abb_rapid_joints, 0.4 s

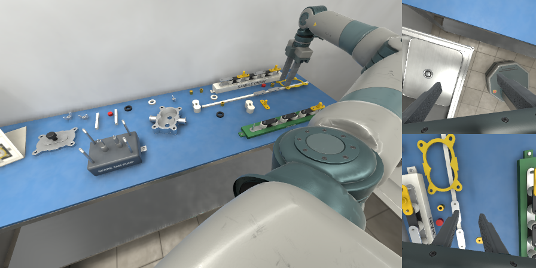R joints 73 98 -72 70 -88 92 -77, 332 -854 85, 0 0 -100, -76 65 0, 45. L joints -9 121 24 107 123 -92 27, 451 473 307, 0 0 -100, 0 -100 0, 128. Torso joints 679. Base. Head -44 49. Camera 108 -55 521, 46 -45 -76, -70 -72 0
T_ROB_R: MoveAbsJ [73.0,97.6,-71.7,69.5,-88.4,92.2,-76.9], vmax, fine, tool0;
T_ROB_R: g_MoveTo 45.4;
T_ROB_L: MoveAbsJ [-9.2,120.7,23.6,107.2,122.6,-92.0,26.8], vmax, fine, tool0;
T_ROB_L: g_MoveTo 128.0;
Set_torso [679.4];
Set_base [0.0,0.0,0.0];
Set_head [-44.3,49.4];

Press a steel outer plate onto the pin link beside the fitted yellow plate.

T_ROB_R: MoveAbsJ [71.3,91.7,-71.9,63.0,-89.3,89.8,-93.5], vmax, fine, tool0;
T_ROB_L: MoveAbsJ [-9.2,120.2,23.3,107.9,122.2,-91.6,27.1], vmax, fine, tool0;
Set_torso [684.9];
Set_base [0.3,0.0,0.0];
Set_head [-44.1,49.4];
